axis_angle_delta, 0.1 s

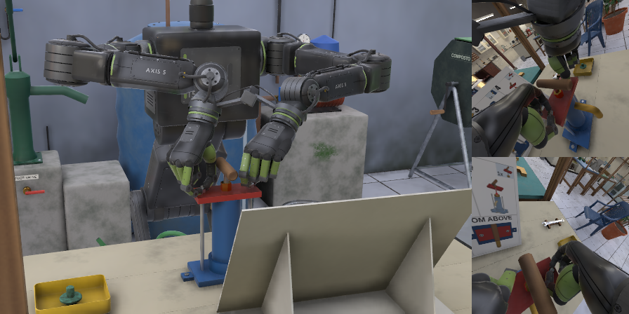R 528 -165 178, 3 19 -98, 53 -83 -14, 1, tips 18 36 105, 19 59 107, 6 45 63, -11 43 56, -22 42 51. L 534 -67 181, -1 -21 -98, -65 75 -15, 2, tips 17 -35 105, 18 -59 108, 6 -44 63, -10 -41 57, -22 -41 52. Base. Camera 1591 -519 612, -89 35 -30, 36 93 1

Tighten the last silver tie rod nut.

right position: 0.1 0.0 0.0; rotation: 0.04 0.21 -0.98 8.8; gripper: 0.0; thumb: 0.1 0.8 -0.4; index: 0.1 -0.5 -0.3; middle: 0.0 0.0 0.0; ring: 0.0 0.0 0.0; little: 0.1 -0.1 0.1
left position: 0.1 0.0 -0.1; rotation: 0.05 -0.13 -0.99 1.1; gripper: 0.0; thumb: 0.1 -0.7 -0.3; index: 0.2 1.0 -0.6; middle: 0.0 -0.1 -0.1; ring: 0.0 -0.1 -0.1; little: 0.0 0.0 0.0
base: 0.0 0.0 0.0
